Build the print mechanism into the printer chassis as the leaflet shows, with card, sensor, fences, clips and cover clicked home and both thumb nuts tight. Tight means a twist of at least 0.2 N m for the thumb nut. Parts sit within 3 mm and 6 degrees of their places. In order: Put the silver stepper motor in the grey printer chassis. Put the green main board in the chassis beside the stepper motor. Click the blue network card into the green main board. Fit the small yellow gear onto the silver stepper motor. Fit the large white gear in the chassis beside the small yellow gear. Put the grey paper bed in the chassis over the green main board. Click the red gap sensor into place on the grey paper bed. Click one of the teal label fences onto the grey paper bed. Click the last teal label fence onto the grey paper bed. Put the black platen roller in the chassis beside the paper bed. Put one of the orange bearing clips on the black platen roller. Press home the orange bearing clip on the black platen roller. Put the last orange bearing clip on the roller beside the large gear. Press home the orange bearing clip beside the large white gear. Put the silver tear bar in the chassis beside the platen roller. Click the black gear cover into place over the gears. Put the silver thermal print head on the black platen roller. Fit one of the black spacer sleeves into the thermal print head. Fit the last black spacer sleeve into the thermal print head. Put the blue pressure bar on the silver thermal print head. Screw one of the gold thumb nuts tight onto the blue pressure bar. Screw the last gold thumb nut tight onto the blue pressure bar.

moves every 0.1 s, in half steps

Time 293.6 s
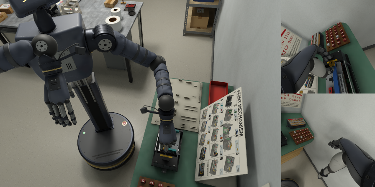C552 R429635344500600500521500402096t515488623i521606624m504606625r487607622l472604602e345591346 L510721343500600496494504600030t515475624i524430626m507430625r490460564l479461557e509688447

L498500496499406498500r500500502
L498508496499438498500l500500502
L501518497
L501520502502496499500
L501514502l501500501
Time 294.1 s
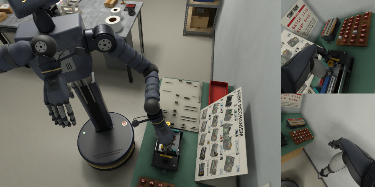C552 R429635343500600500521500402096t515488623i521606624m504606625r487607622l472604602e345591346 L510723342503600496450505587033t515477624i524429626m507429625r490460566l478461559e499697444

L501508502
hold
hold
hold
L499498498500486500500t500497500i500505500m500504500
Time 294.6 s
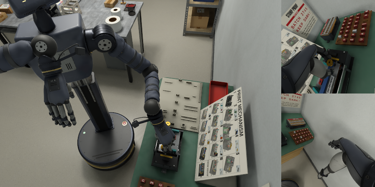C552 R429635343500600500521500402096t515488623i521606624m504606625r487607622l472604602e345591346 L510725343503600496450505587033t515477624i524429626m507429625r490460566l479461559e499697444

L501498497500476500500t500496500i500506500m500505500
L499500498500482500500t500496500i500506500m500505500
Lt500496501i500507500m500505500
Li500502500m500505500
Lt500496500m500506500
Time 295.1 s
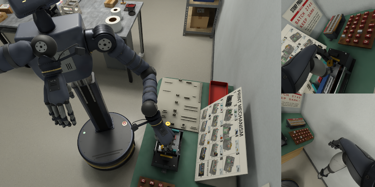C552 R429635343500600500521500402096t515488623i521606624m504606625r487607622l472604602e345591346 L510725342503600496440505580021t515472625i524436626m507435626r490460566l479461559e496699441

Lt501493498i499507498m500504498
L498500501500506500500t502480494i498514496m499509496r500500497l500500498
L498500501500526500500t503470487i497519493m499514492
L501500502500546500500t504465484i496521492m499517492r500500497l501500497
L501498502500556500500t504465484i496521492m499518492r500500497
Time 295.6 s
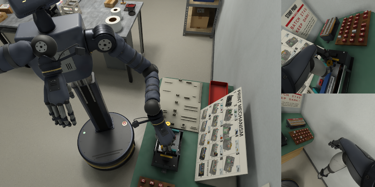C552 R429635343500600500521500402096t515488623i521606624m504606625r487607622l472604602e345591346 L510725342502600496456504590016t516469624i524438626m506437625r490460563l479461557e500696445

L501498502500552500500l501499498
L500498500498532501500t501467485r500500497l500500498
L498498501498512501500t498467485i496523491m501515493r500500497l500500498
L498498501
Lm501514493r500499497l500499498
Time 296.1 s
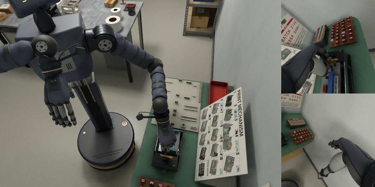C552 R429635343500600500521500402096t515488623i521606624m504606625r487607622l472604602e345591346 L510725342501600495480505598015t520469624i524437626m505440625r490460560l479460554e506690447

L498498501500504500500
L498498501500514500500t496467485m500514493r500499498l500499498
L498498501500524500500
L498498501500530500500t494467484r500499499l500499499
L498498501500528500500
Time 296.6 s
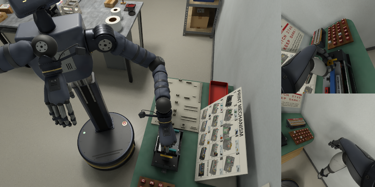C552 R429635343500600500521500402096t515488623i521606624m504606625r487607622l472604602e345591346 L511725342500600495494505600015t522469624i523437626m506440625r490459557l478459552e509687448

L496498502500518500500t491467485m500513494r500499499l500499499
L496498502
hold
Lt488467485m500512494r499499499
Lt495475490i498518493m500509495
Lt496491498i500506499m500503499r500499500
Lt500501500i500499500m500499500r501501500
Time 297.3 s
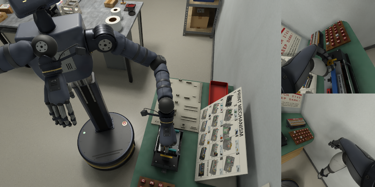C552 R429635343500600500521500402096t515488623i521606624m504606625r487607622l472604602e345591346 L511725342500600495501505600015t523469624i523436626m505441625r490457556l478458551e510685448

Lt499502500i500498500m500498500
Lt499503500i499497500m500496500
L496496502t499504500i499497500m500496500
L496492502t496512500i500489499m501487500r500502503l500502504
L498486501t495519500i501483498m501477499r499501506l500501503
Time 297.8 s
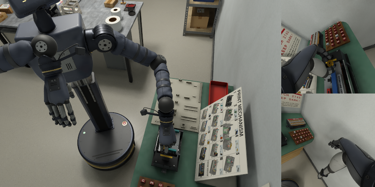C552 R429635343500600500521500402096t515488623i521606624m504606625r487607622l472604602e345591346 L510724342500600495502505600028t522474624i522430627m505433625r491459556l478459551e511685448

L500480500t494516501i501485499r499501505l501502506
L500470504500504500500t496510500m501489500r499499505
L499462512502506499500t497504500i501498500m500499501r500500505l500500503
L496450521503508501500l500500502
L494442531503512501500l500500502
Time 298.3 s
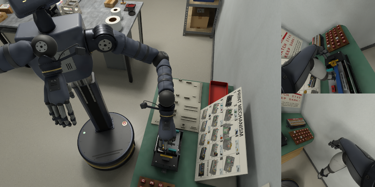C552 R429635343500600500521500402096t515488623i521606624m504606625r487607622l472604602e345591346 L510715345500600496506504600060t516491624i524416625m506415625r490460565l478460558e514680449

L494438540504518500500l501501502
L492438545504520500500
L494448544504520500500e512470527
L494464540504516500500
L495488528504512498500
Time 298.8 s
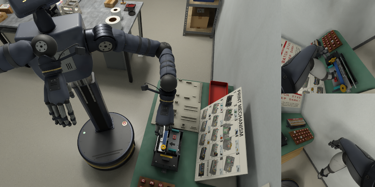C552 R429635343500600500521500402096t515488623i521606624m504606625r487607622l472604602e345591346 L508700357500600499524501597060t515491624i524416625m506416625r490460566l479461559e518671456

L498508516
L499510507
L501504502501502502500
hold
L499500498500500500500
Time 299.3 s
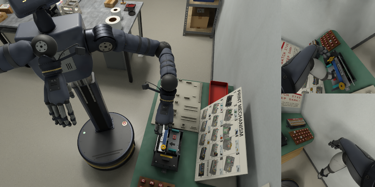C552 R429635343500600500521500402096t515488623i521606624m504606625r487607622l472604602e345591346 L508702358500600500526500596060t515491624i524416625m506416625r490460566l479461559e518671458

hold
hold
hold
hold
hold
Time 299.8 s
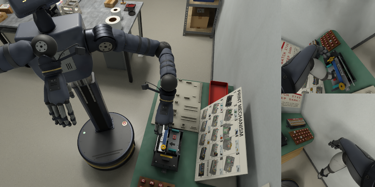C552 R429635343500600500521500402096t515488623i521606624m504606625r487607622l472604602e345591346 L508702358500600500526500597060t515491624i524416625m506416625r490460566l479461559e518672458

hold
hold
hold
hold
hold
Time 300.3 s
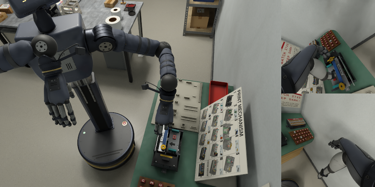C552 R429635343500600500521500402096t515488623i521606624m504606625r487607622l472604602e345591346 L508702358500600500526500597060t515491624i524416625m506416625r490460566l479461559e518672458

done
